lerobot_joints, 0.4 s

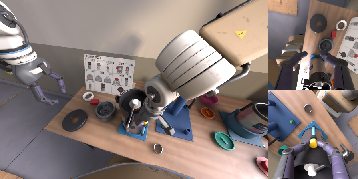R joints 125 1 -100 125 -63 14 96, 267 -48 220, 12 6 -99, -50 87 0, 18, tips 0 -17 146, 0 18 146. L joints 151 39 -124 120 -75 42 -17, 317 292 329, 0 0 -100, 100 0 0, 34, tips 0 26 146, 0 -25 147. Torso joints 484. Base. Camera 102 2 594, 68 0 -73, 1 -100 0
{"right_j1.pos": 125.2, "right_j2.pos": 0.6, "right_j3.pos": -100.1, "right_j4.pos": 125.1, "right_j5.pos": -63.3, "right_j6.pos": 14.1, "right_j7.pos": 96.5, "right_grip.pos": 14, "right_thumb_x.pos": 0.0, "right_thumb_y.pos": -16.9, "right_thumb_z.pos": 145.8, "right_index_x.pos": 0.0, "right_index_y.pos": 17.8, "right_index_z.pos": 146.0, "left_j1.pos": 151.3, "left_j2.pos": 38.7, "left_j3.pos": -124.2, "left_j4.pos": 120.4, "left_j5.pos": -74.6, "left_j6.pos": 41.8, "left_j7.pos": -16.6, "left_grip.pos": 27, "left_thumb_x.pos": 0.0, "left_thumb_y.pos": 26.0, "left_thumb_z.pos": 146.2, "left_index_x.pos": 0.0, "left_index_y.pos": -24.5, "left_index_z.pos": 146.9, "t1.pos": 484.2, "forward.pos": 0.0, "left.pos": 0.0, "turn_left.pos": 0.0}

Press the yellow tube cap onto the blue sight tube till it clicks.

{"right_j1.pos": 124.0, "right_j2.pos": 0.1, "right_j3.pos": -101.0, "right_j4.pos": 125.2, "right_j5.pos": -63.2, "right_j6.pos": 12.5, "right_j7.pos": 96.6, "right_grip.pos": 3, "right_thumb_x.pos": 0.0, "right_thumb_y.pos": -8.8, "right_thumb_z.pos": 143.0, "right_index_x.pos": 0.0, "right_index_y.pos": 5.9, "right_index_z.pos": 142.4, "left_j1.pos": 151.3, "left_j2.pos": 38.7, "left_j3.pos": -124.2, "left_j4.pos": 120.4, "left_j5.pos": -74.6, "left_j6.pos": 41.8, "left_j7.pos": -16.6, "left_grip.pos": 27, "left_thumb_x.pos": 0.0, "left_thumb_y.pos": 26.0, "left_thumb_z.pos": 146.3, "left_index_x.pos": 0.0, "left_index_y.pos": -24.4, "left_index_z.pos": 146.9, "t1.pos": 484.2, "forward.pos": 0.1, "left.pos": 0.1, "turn_left.pos": 0.0}
